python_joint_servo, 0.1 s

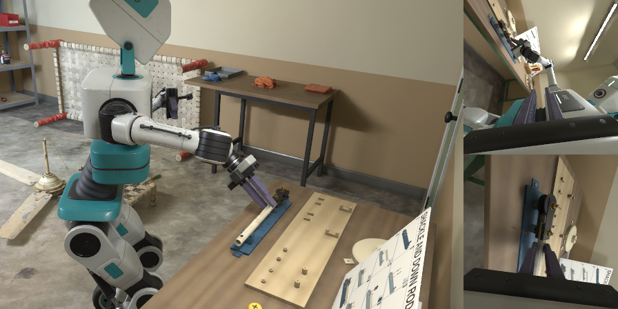R joints 92 37 -113 118 -143 99 35, 525 -263 52, 62 -48 -62, 49 -38 78, 21. L joints -24 33 36 139 -45 82 -146, 232 149 239, 5 -100 0, -1 0 100, 24. Torso joints 297. Base. Camera 168 -1369 701, 18 91 -38, 98 -17 6
right.servo_j([1.601, 0.647, -1.980, 2.057, -2.493, 1.725, 0.608])
right.gripper.move(0.021)
left.servo_j([-0.413, 0.576, 0.628, 2.433, -0.784, 1.435, -2.544])
left.gripper.move(0.024)
torso.move(0.297)
base.move(0.000, 0.000, 0.000)

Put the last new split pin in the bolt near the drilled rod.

right.servo_j([1.597, 0.646, -1.984, 2.057, -2.502, 1.725, 0.608])
right.gripper.move(0.000)
